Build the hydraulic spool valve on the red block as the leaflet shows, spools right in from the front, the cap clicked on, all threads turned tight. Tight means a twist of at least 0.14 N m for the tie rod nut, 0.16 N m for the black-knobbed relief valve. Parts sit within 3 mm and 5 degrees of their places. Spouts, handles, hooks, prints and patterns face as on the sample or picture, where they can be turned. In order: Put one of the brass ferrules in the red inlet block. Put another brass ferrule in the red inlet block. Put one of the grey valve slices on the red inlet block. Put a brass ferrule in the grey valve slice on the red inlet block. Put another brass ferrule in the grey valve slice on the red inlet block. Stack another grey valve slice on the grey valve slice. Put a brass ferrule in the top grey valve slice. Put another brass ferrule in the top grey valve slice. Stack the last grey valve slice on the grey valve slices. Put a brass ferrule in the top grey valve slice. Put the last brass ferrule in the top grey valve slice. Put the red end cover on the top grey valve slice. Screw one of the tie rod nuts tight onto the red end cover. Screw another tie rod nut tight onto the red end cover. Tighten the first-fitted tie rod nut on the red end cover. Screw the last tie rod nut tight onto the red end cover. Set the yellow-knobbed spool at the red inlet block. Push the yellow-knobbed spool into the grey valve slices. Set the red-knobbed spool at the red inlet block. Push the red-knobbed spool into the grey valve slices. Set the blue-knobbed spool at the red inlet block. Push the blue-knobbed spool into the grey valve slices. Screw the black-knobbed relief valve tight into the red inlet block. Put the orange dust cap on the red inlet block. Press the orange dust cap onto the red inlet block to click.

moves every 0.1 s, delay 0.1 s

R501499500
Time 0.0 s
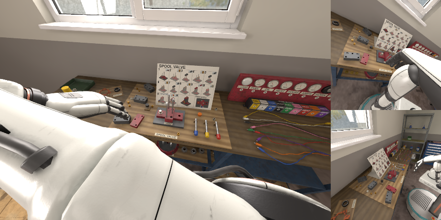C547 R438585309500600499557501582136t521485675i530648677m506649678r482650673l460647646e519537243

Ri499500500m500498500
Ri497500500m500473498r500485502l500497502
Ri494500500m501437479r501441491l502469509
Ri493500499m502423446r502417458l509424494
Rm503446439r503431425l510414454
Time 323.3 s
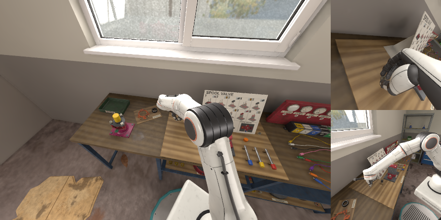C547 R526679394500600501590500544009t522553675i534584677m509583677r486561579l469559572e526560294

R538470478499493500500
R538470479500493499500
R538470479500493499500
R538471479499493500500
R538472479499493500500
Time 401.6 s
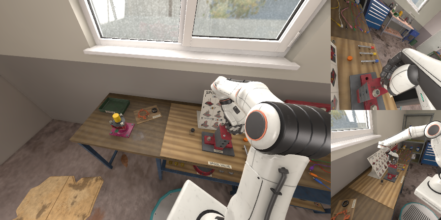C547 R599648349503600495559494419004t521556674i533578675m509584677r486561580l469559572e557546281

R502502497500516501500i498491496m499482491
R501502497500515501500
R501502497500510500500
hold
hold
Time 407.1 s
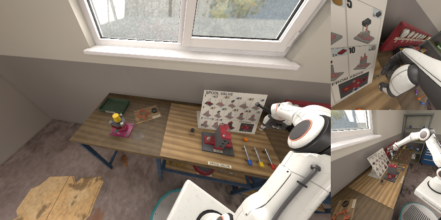C547 R679671366500600498588501547025t521544677i534590678m509590677r486557594l470555585e589558279

R519518503501484500500
R518519502501485500500
R516519502502486500500
R515519503502486500500
R513519502501488500500
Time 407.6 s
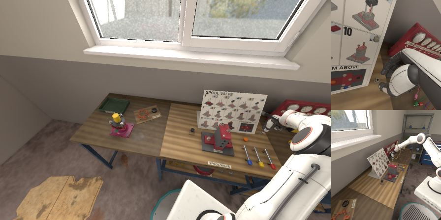C547 R689681368500600499571501570025t521544677i534590678m509590677r486557594l470555585e600568280

R507518501501493500500
R502513500
R499506500
hold
hold
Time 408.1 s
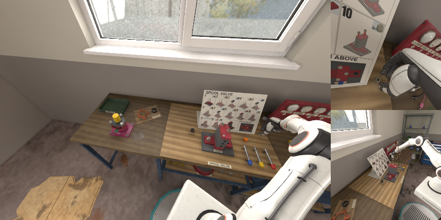C547 R692688369500600499564500577025t521544677i534590678m509590677r486557594l470555585e605575281

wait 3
R498499500
hold
R498499500
hold
hold
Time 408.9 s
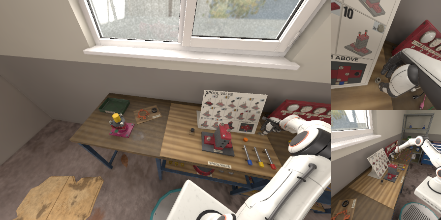C547 R692688369500600499564500576025t521544677i534590678m509590677r486557594l470555585e605575281

hold
R498500500500495500500
R497501500500489500500
R497502500501486500500
R496503500501484501500
R496502500501484501500
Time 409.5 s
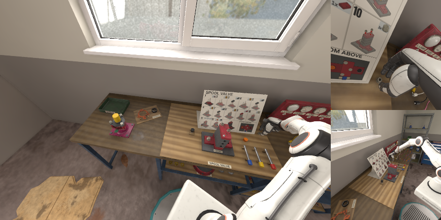C547 R691689370501600499554500584025t521544677i534590678m509590677r486557594l470555585e607576281

R497502501501484501500
R497504501501487500500
R498506500500492500500
R498508499500496501500
R500508499
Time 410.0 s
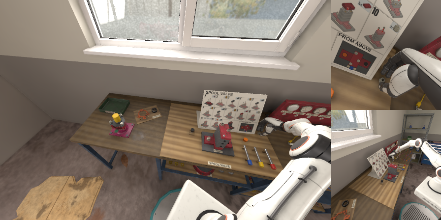C547 R689691371501600500531500595025t521544677i534590678m509590677r486557594l470555585e610581280

R500505498
hold
Rt500499500
hold
Rt500501500i500498500m500498500
Rt500502500i500499500m499500500l500500499
R499499499t500506499i499497500m499498500r500500498l500501497
Rt501510498i499495499m500496499r500500496l501500496
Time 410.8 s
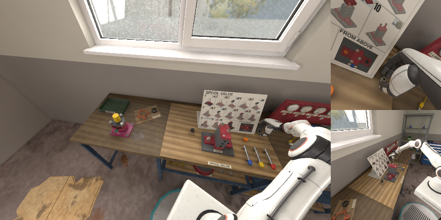C547 R689693370500600500530500596023t521544677i534589678m509589677r486557594l470555585e611583280

Rt501509498r500500496l501501496
Rt500506498i500496499m500496499r500500496l501501496
Rt500504499r500500496l501501496
Rr500501496
Rm500497499r500501496l500501497
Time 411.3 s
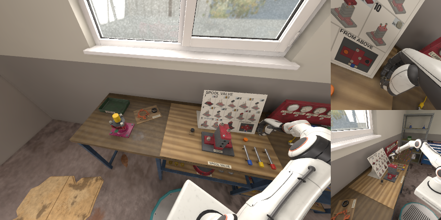C547 R689694370500600500530500596010t522553675i533584677m509586677r486557588l470556579e611583280

R499498500t500504499i500498499r500501496l500501497
R499491499r499501496l500501497
R500483498t500502500i500499500r499501497l500501497
R502474493500501500500t500503499r499501497
R504468487500502500500r500502498l500501498
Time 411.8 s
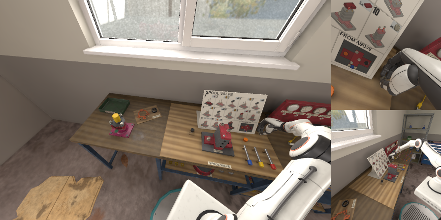C547 R689690370500600500530500596010t522553675i534583677m509585677r486558582l470558574e611581280

R503462482500503500500l500501499
R499460478500504500500r500502499
R488462478500505500500t500505499i499498499m500497499
R476468479499505500500
R464473481499504501500
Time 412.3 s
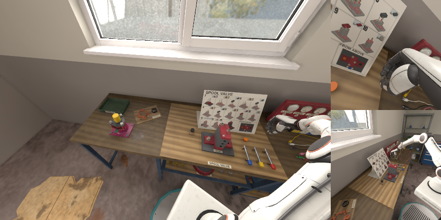C547 R689671361501600501536499593009t522553675i533583677m509585677r486560579l469559572e604566272

R457475482499504501500i500498500
R454477483499504501500
R453477483499504501500m500496499
R454477482499504501500
R454477482499504501500
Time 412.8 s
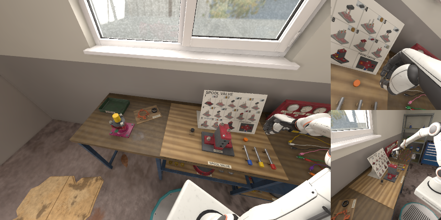C547 R667658351501600501544499590009t522554675i533583677m509585677r486561579l469559572e585546262

R453478483499504501500t500506499
R454479483499504501500
R453481484499504501500t500506498i499497499
R452484485499504501500
R450487487499504501500t500506498m500495499
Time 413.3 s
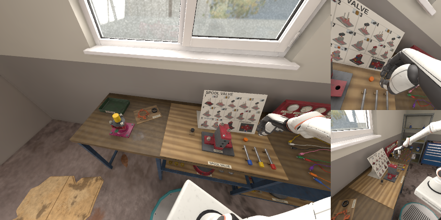C547 R643647342501600502552498586009t522554676i533583677m509585677r486561579l469559572e564534247

R450490489499504501500
R448494491499504502500
R447497493499504502500
R447498493499504501500
R448498494499504501500
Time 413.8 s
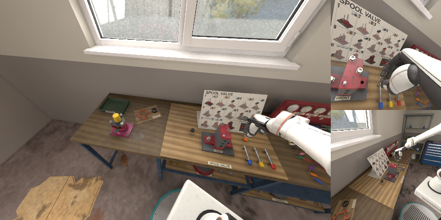C547 R616642336501600501559498581009t522553676i533582677m509584678r486561579l469559572e547531231

R453499497499503501500
R462502501499502501500
R473505505
R483505508
R492504506
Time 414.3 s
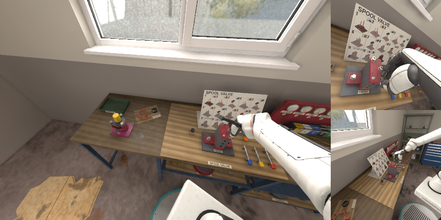C546 R594642335501600501563499578009t522553676i533582677m509584678r486561579l469559572e543532220

R497501502
hold
hold
hold
hold
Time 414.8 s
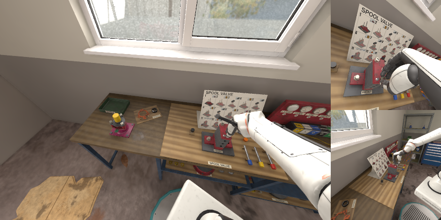C547 R592643337500600500563500578009t522553676i533582677m509584678r486561579l469559572e543532221

hold
R502500499
hold
Rt499507498i500498500m500495498
hold
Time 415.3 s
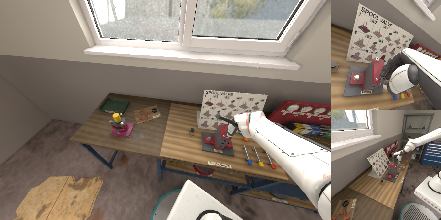C547 R592644337500600500563500578009t522553676i533582677m509584678r486561579l469559572e543532222

hold
R496501502t499504499i500499500m500497498
R492501504
R491502504
R492502502
